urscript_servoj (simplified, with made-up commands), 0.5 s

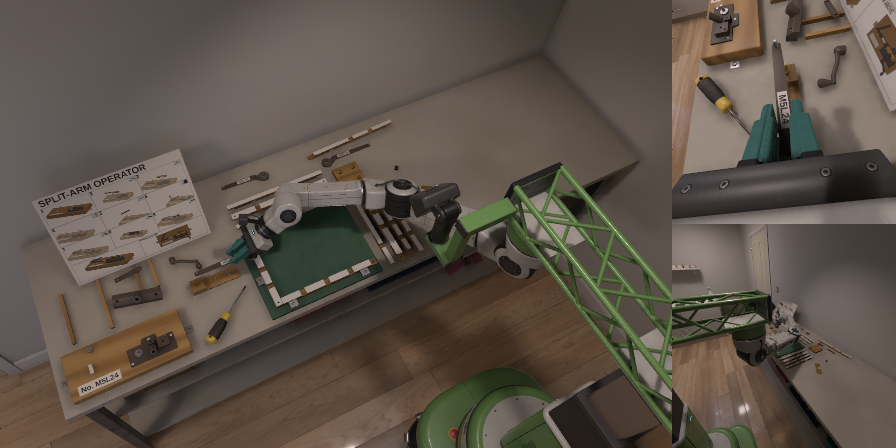R joints -20 73 -74 52 -89 44 -31, 750 651 965, 0 80 -61, 100 -1 0, 17. Torso joints 374. Base. Camera -37 775 2460, 44 -26 -86, -45 -89 4
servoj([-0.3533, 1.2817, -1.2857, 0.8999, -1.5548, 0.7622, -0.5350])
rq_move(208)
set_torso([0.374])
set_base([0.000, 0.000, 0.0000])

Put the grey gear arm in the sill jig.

servoj([-0.3522, 1.2818, -1.2858, 0.9019, -1.5552, 0.7618, -0.5340])
rq_move(254)
set_base([-0.025, 0.119, -0.0027])
